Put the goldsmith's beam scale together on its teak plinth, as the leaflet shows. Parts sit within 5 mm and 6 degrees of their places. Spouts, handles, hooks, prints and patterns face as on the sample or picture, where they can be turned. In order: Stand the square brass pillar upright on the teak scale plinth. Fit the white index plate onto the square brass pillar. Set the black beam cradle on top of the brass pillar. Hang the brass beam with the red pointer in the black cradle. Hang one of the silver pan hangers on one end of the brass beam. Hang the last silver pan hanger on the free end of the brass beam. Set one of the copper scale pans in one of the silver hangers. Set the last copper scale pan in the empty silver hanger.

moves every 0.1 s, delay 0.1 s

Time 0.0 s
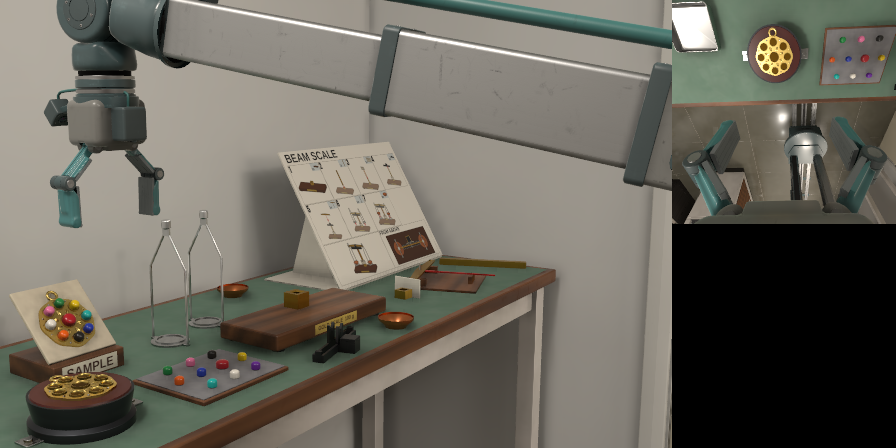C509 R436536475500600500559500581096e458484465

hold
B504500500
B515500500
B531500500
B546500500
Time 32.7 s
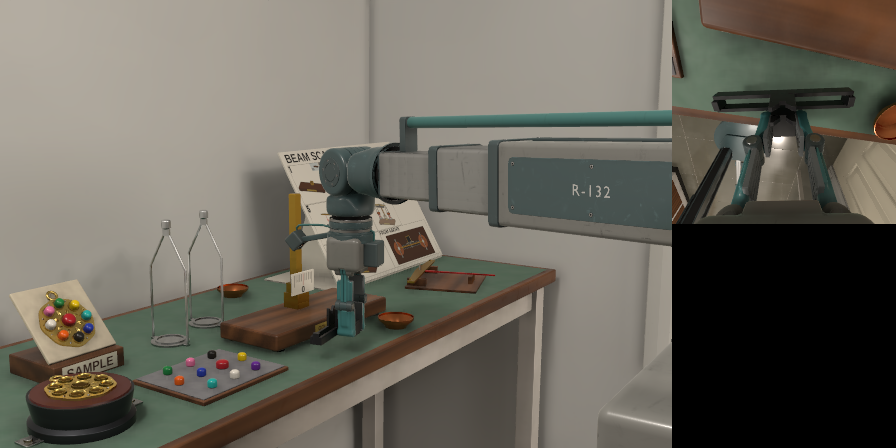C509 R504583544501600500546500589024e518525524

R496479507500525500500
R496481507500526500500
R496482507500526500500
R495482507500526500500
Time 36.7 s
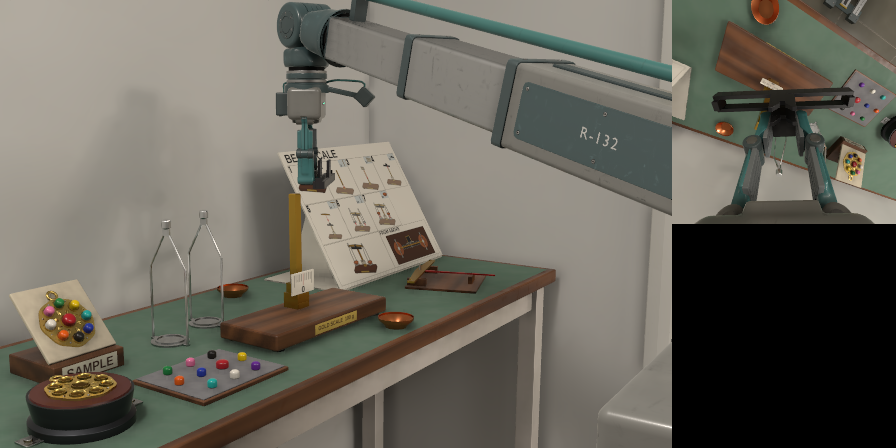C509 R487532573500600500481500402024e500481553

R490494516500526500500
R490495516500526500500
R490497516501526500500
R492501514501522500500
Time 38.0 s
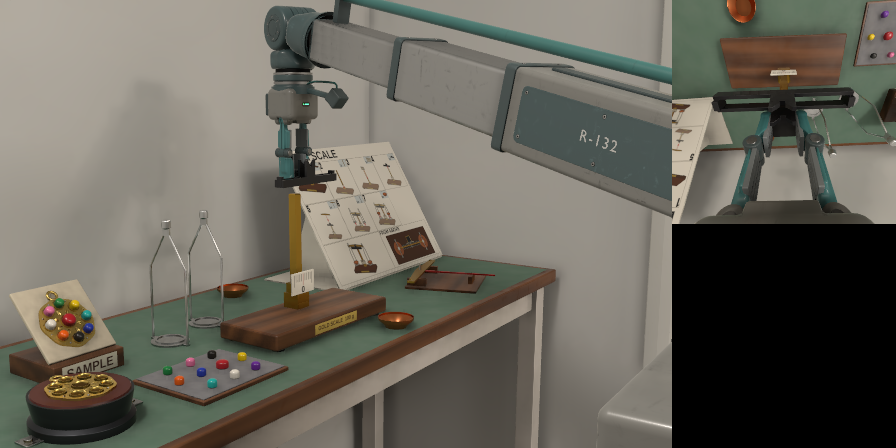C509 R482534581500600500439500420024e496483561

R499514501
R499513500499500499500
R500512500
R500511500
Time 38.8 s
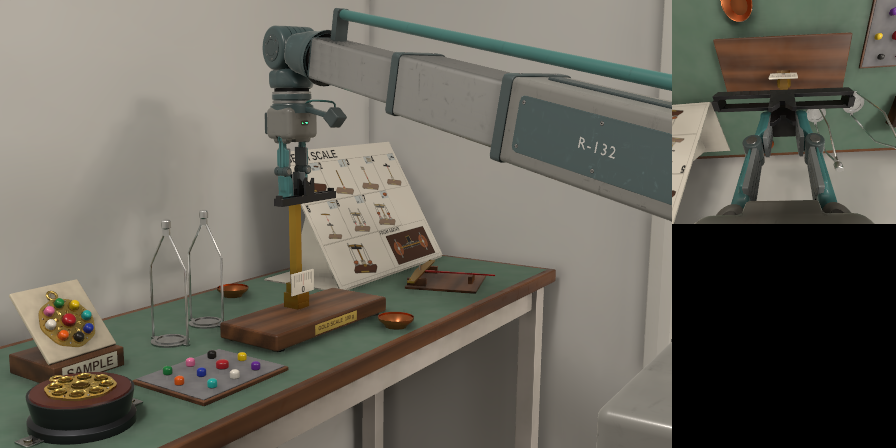C509 R482541581501600499439500421024e495489561

R500503500
hold
hold
R500502500500500500515
hold
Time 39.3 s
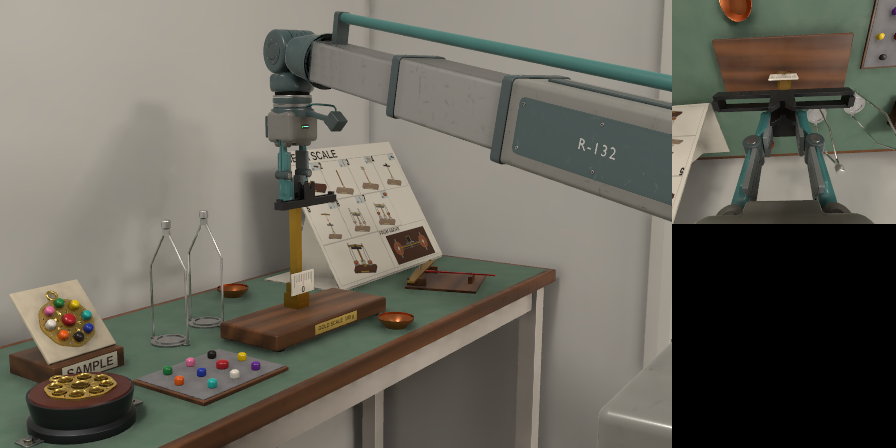C509 R482542581500600500439500421024e495490561

hold
hold
hold
hold
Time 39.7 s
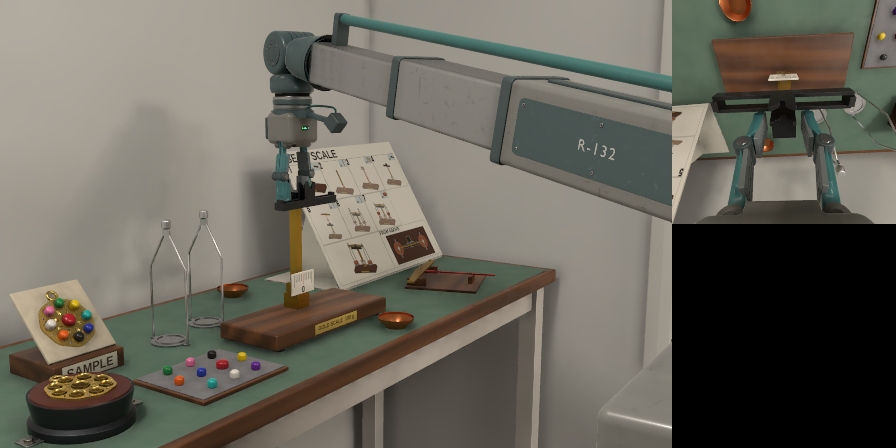C509 R482543581500600500439500421039e496490561

R500496500
R500490500
R500480501500499500500
R499468504500498500500
R499466513500493500500
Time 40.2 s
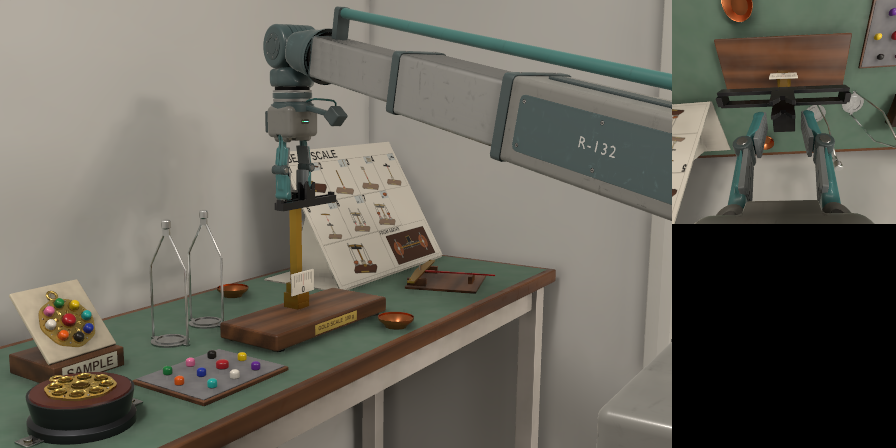C509 R482538581500600500439500420039e495486561

R499474525500487500500
R500488536500481500500
R500499542500477500500
R501505543500476500500
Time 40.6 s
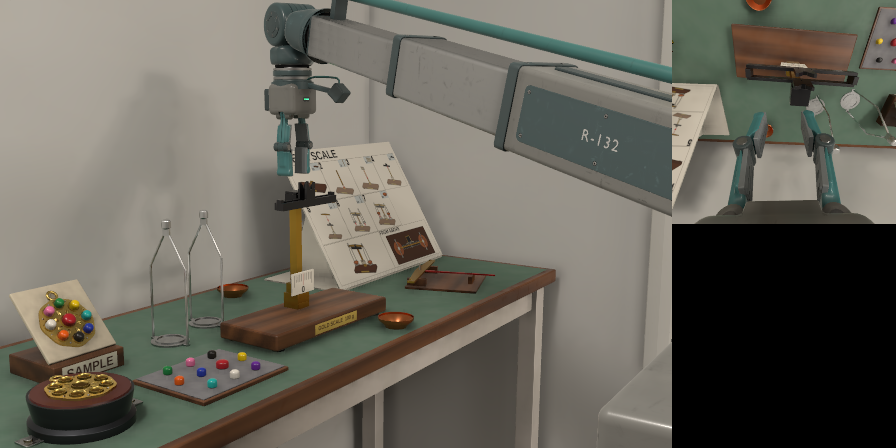C509 R482531591500600500454500411039e495480570

R503508541500475500500
R507510539500475500500
R511512535500475500500
R515514531500476500500
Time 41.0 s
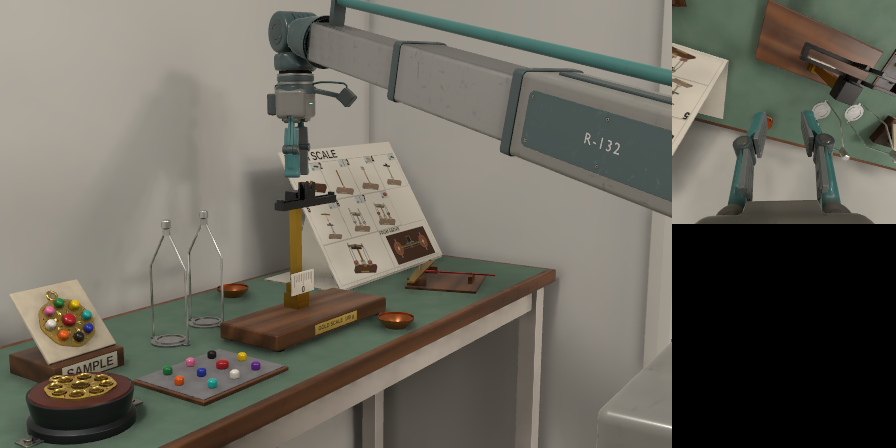C509 R483534603501600500480500402039e495482583

R519516528500476500500
R523519525500476500500
R526521523500475500500
R529523520500475500500
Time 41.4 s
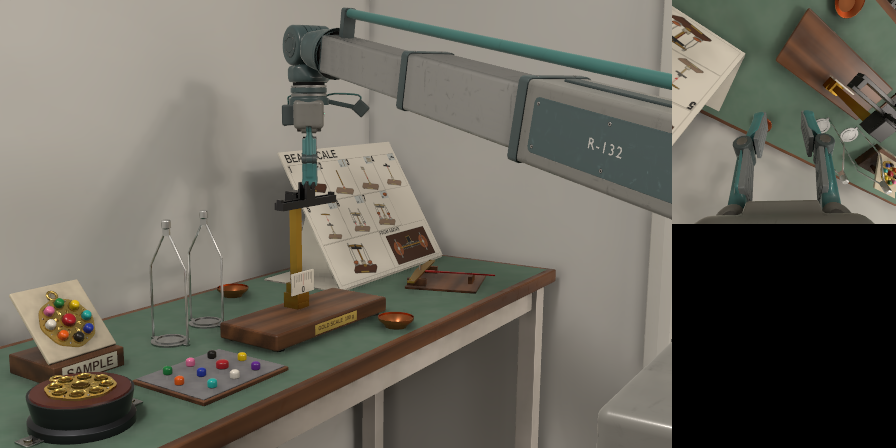C509 R490540612501600499507499400039e501487591

R531523518500475500500
R533524516500476500500
R534525516500476500500
R534525516500476500500
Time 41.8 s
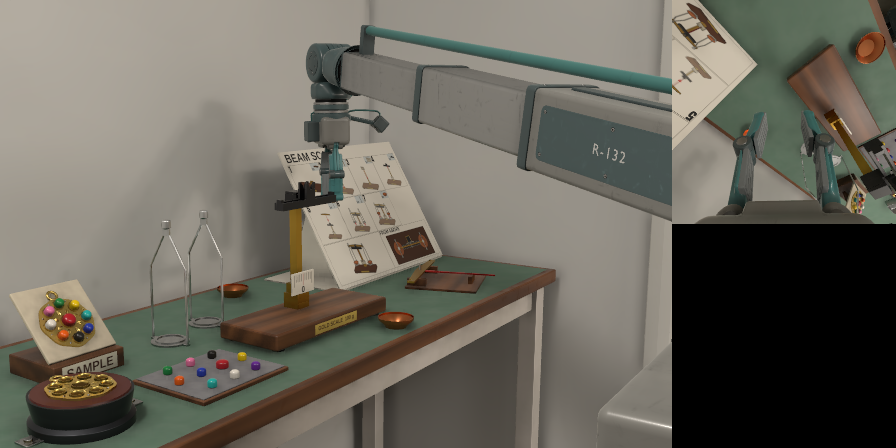C509 R499546617501600499531499405039e508492594

R534525516500475500500
R533524516500475500500
R534525516501475501500
R534525516501476501500
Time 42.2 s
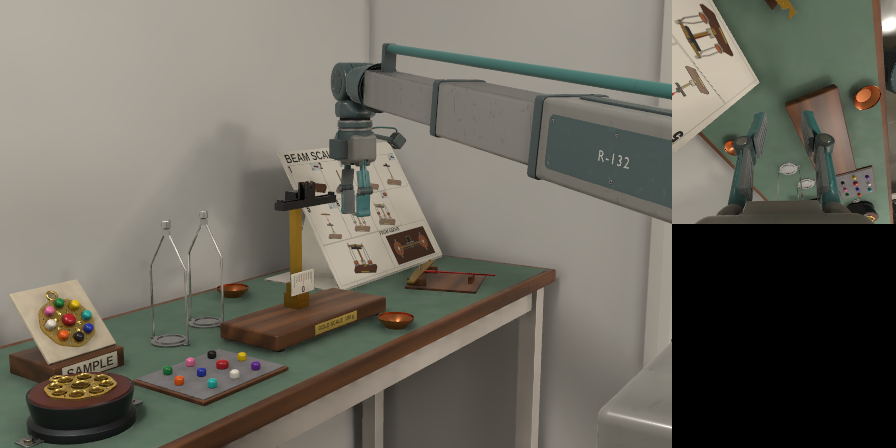C509 R511556623500600500558499419039e520501600

R534525516500476500500
R534525516500476500500
R533525516500475500500
R534525516500475500500
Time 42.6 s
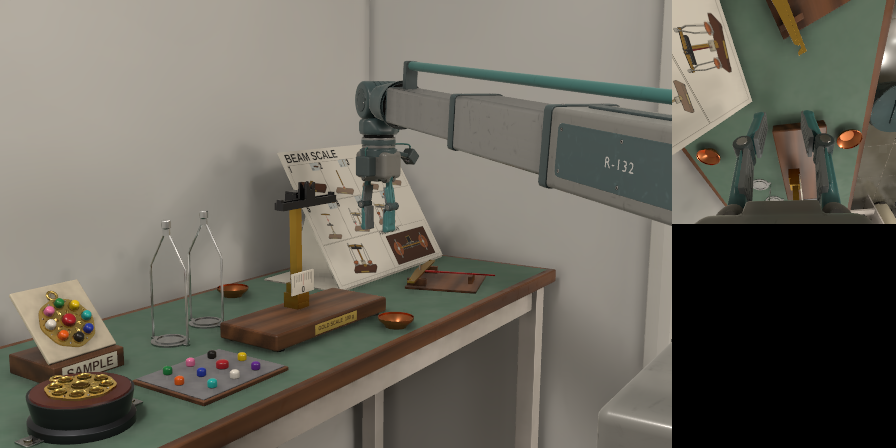C509 R522564628500600500578500437039e530509605

R534524516500475500500
R533526515500476500500
R531528514500478500500
R524528511500483500500
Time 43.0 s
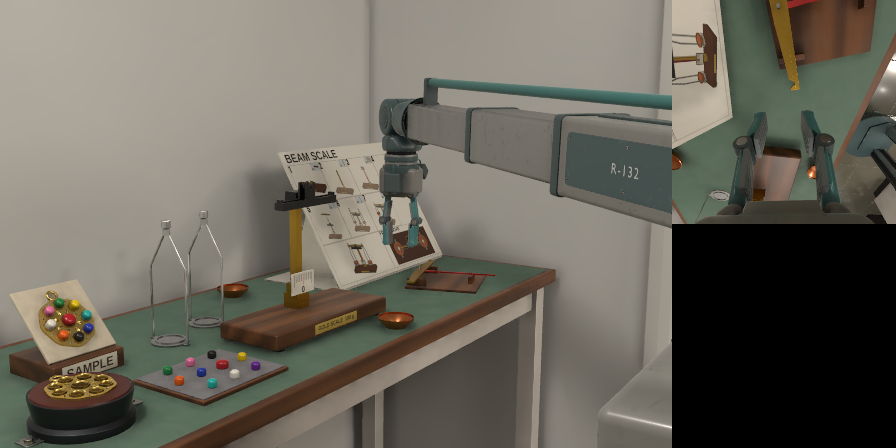C509 R532572633500600500592500460039e539516609

R515526507501489500500
R506520504
hold
hold
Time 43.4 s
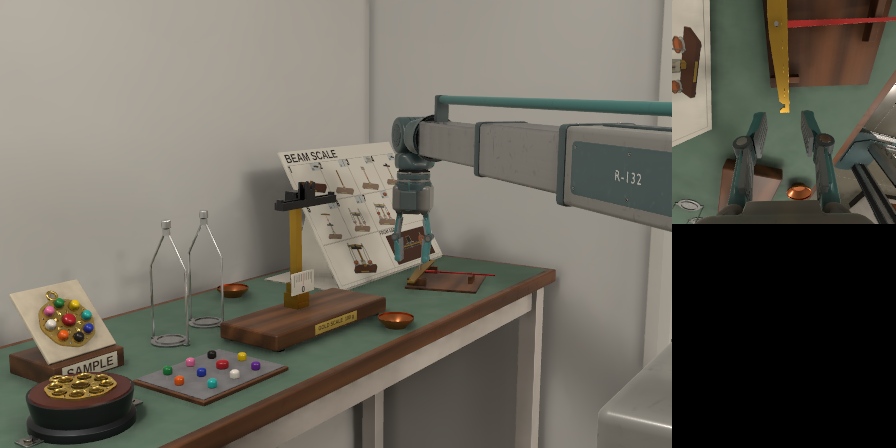C509 R536579635500600500595500469039e543522611

hold
hold
R500506499500500499495
R500513499
R500523499
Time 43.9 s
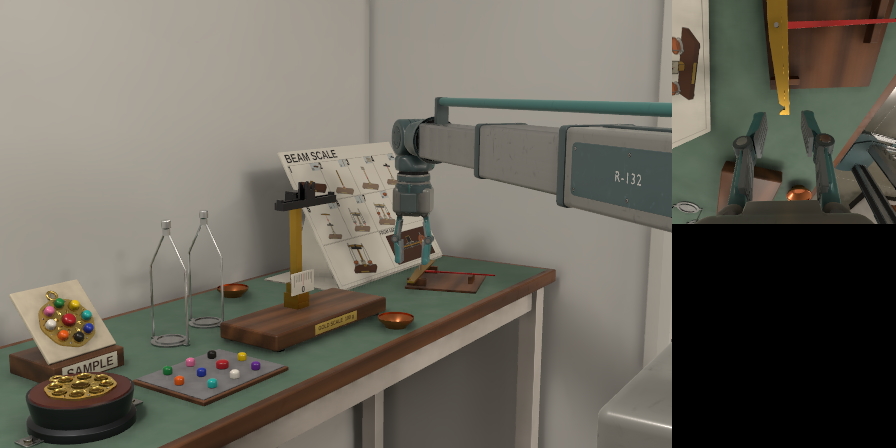C509 R536580635500600500595500469039e542524610

R500529500
R500527500
R500521500
R500513500
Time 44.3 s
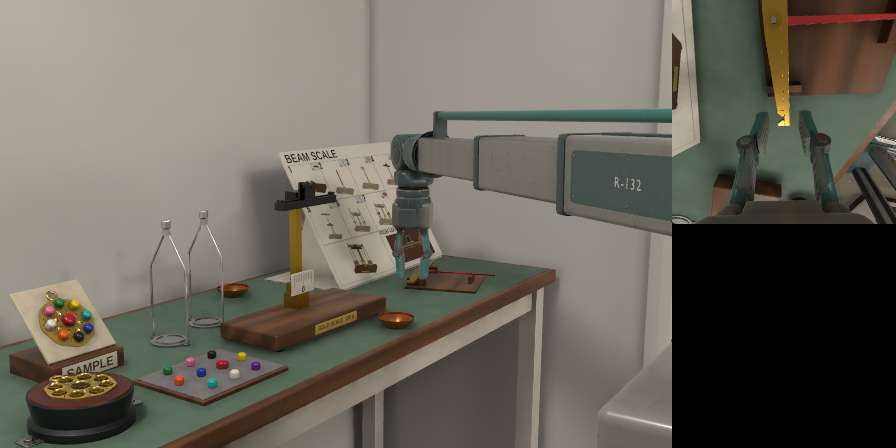C509 R536588635501600500595500469034e542531610

hold
hold
hold
hold
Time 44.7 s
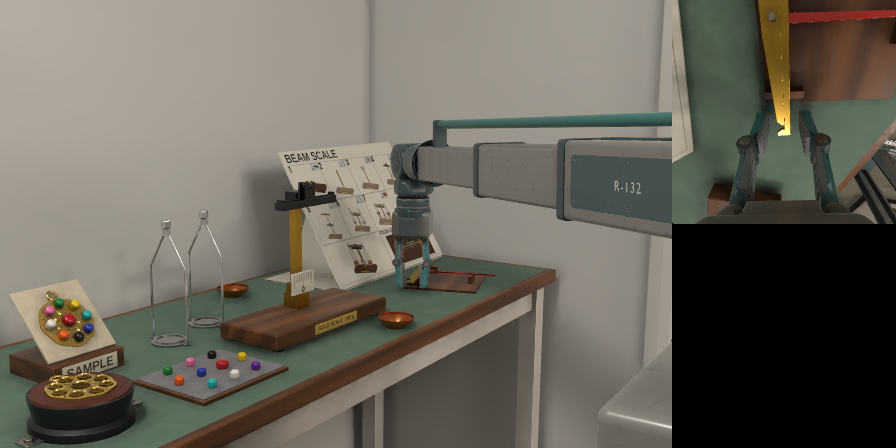C509 R536591635501600500595500469034e542533610

R500500500499500500467
hold
hold
hold
hold
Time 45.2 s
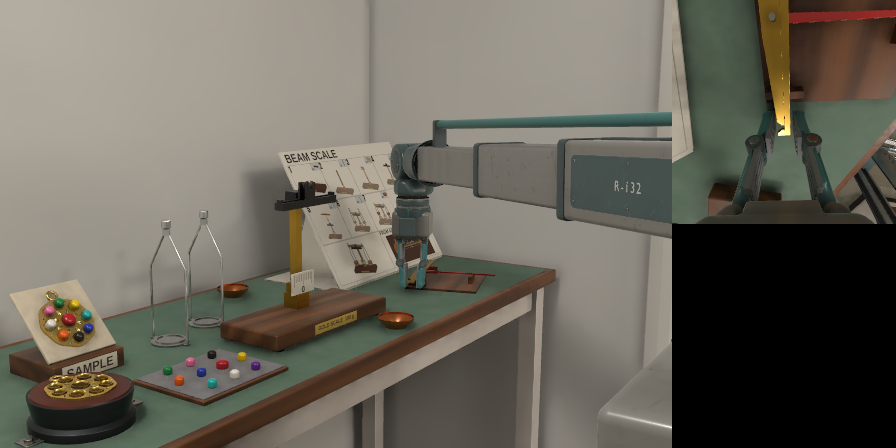C509 R536591635501600500595499469014e542533611

hold
R500496500
R500490500
R498478497501501502500
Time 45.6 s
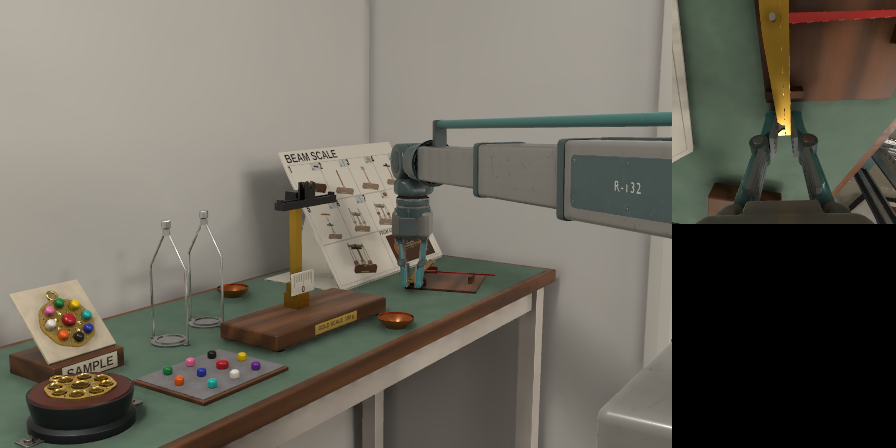C509 R536590635500600499595499469013e542532611

R494465492503501504500
R486455482506502509500
R477451472509503514500
R470450464510504519500
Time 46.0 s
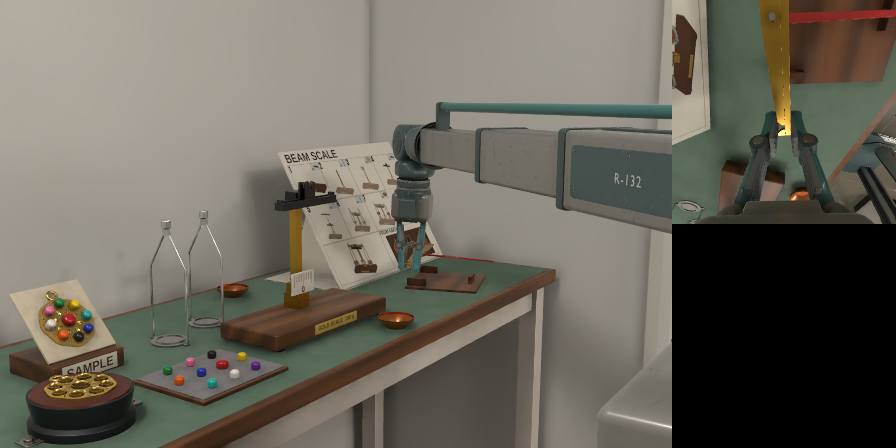C509 R532577630493600504594508468013e543521604

R466452459511504521500
R465452458512504522500
R465452458512504522500
R465451458512504522500
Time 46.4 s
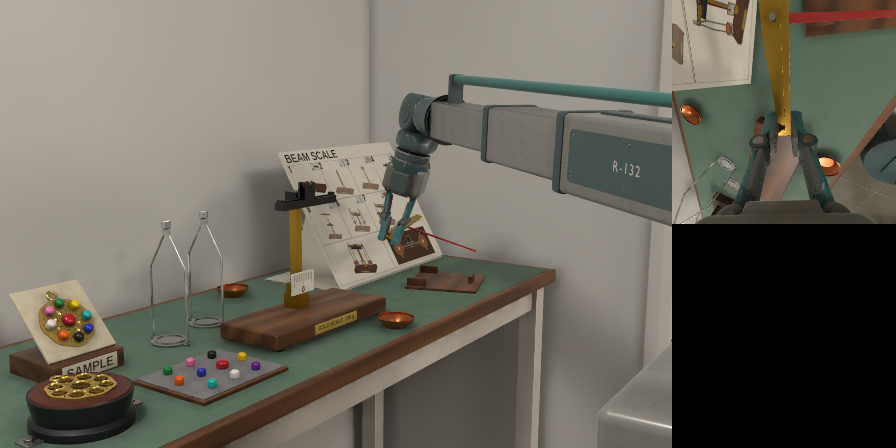C509 R521562617470594517588534466013e546510584

R466452458512504522500
R465451458512504523500
R465452458512504523500
R465451458512504523500
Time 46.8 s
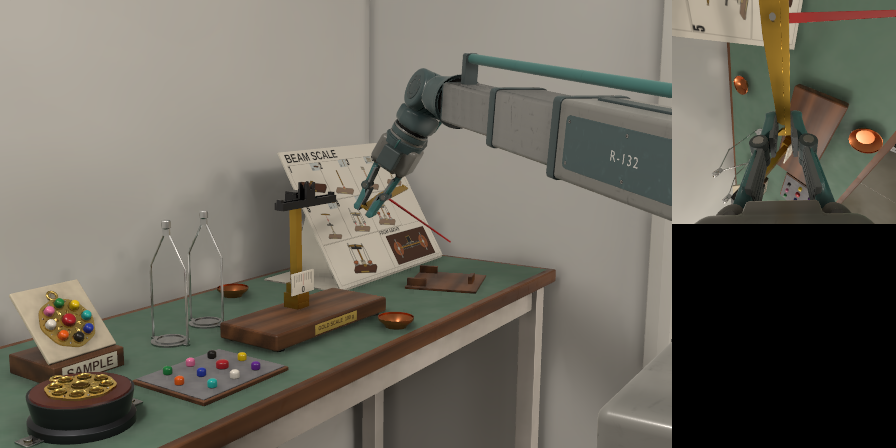C509 R510547604450581530575558469013e547504563

R466451458512504522500
R466451458512504522500
R466451458512504522500
R466452458512504523500
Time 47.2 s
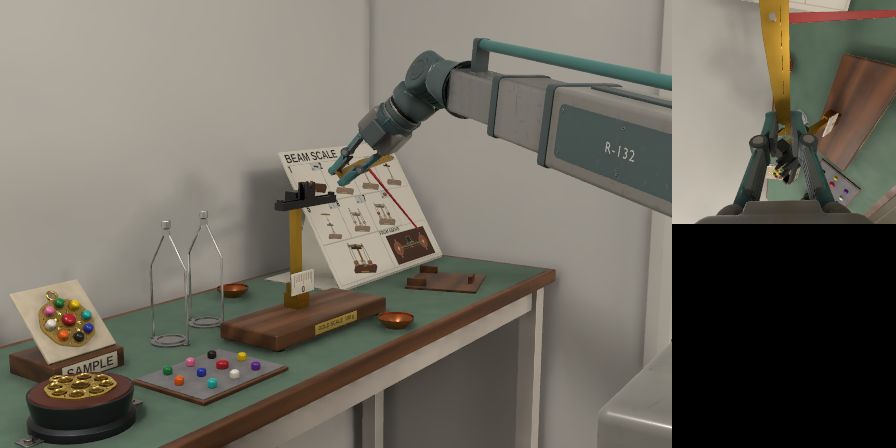C509 R499531590434562543557578474013e546500543

R466451458512504523500
R467451458512504523500
R467451457512504522500
R467451457512504522500
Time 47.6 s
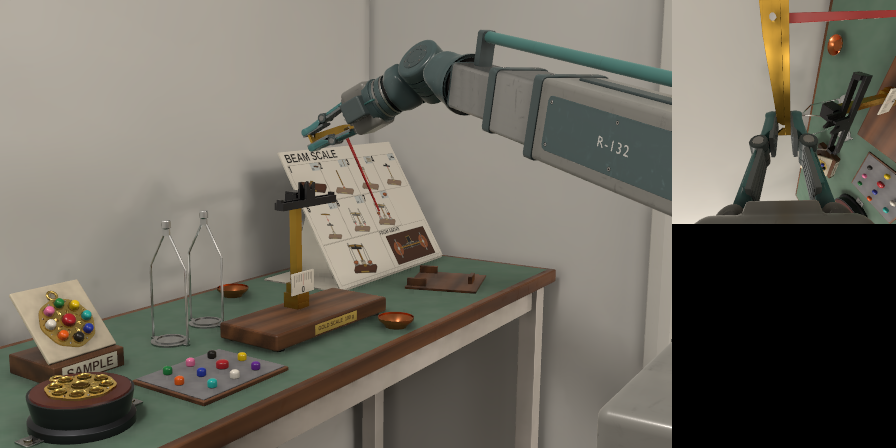C509 R488515577424538552534592483013e543499525

R467451457512504522500
R468452458512504522500
R469455460511504521500
R475468467509503518500
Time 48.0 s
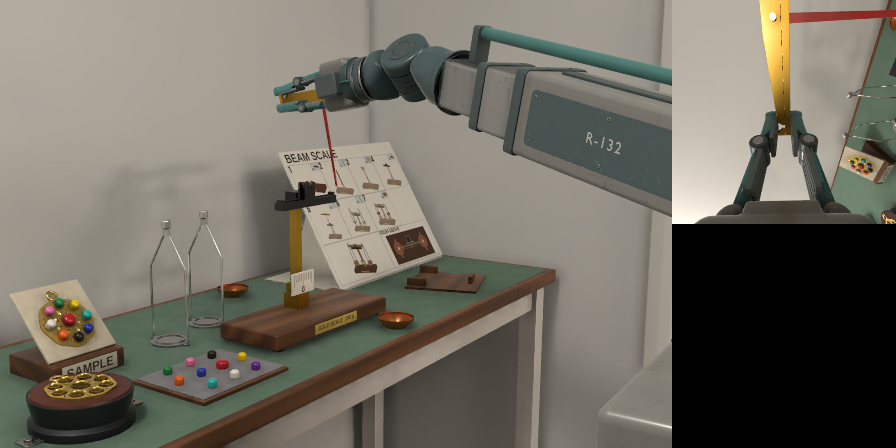C509 R478500563420512559511599495013e536498509

R483487478506502512500
R492501489
R497506496
hold
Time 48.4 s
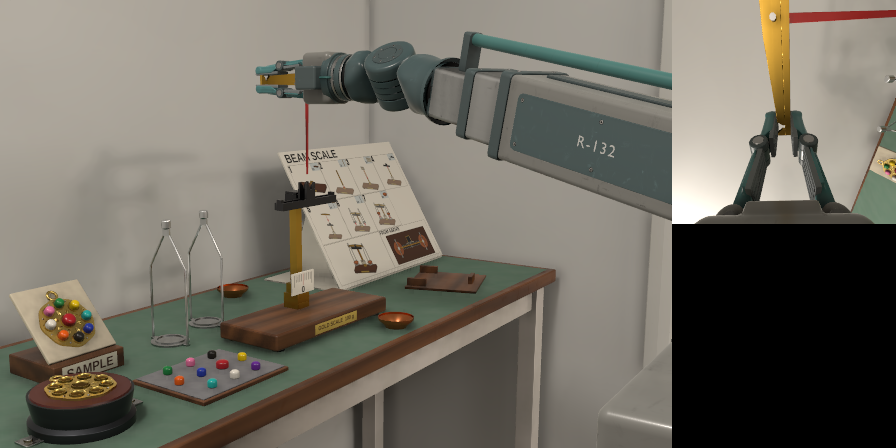C509 R474497558421500561500600499013e533502503

R500501499501500500500
R500500500
hold
hold
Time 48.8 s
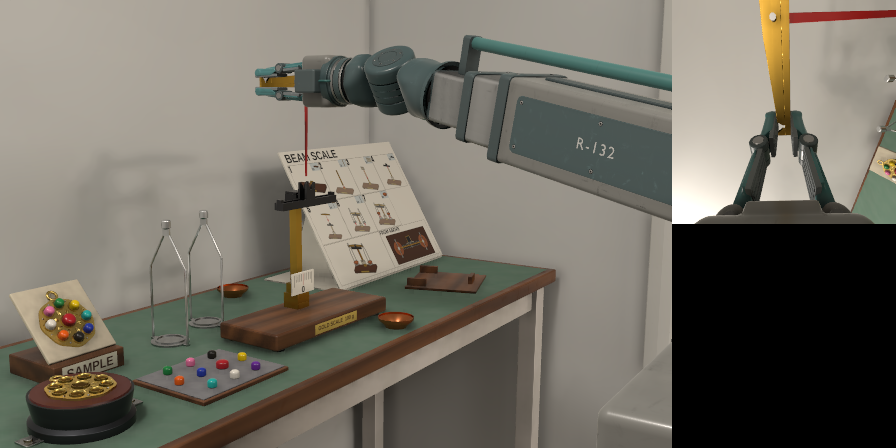C509 R474497558421500561500600500013e533502503

R500505500
R500512499500500499500
R500522499
R500531499500499499500
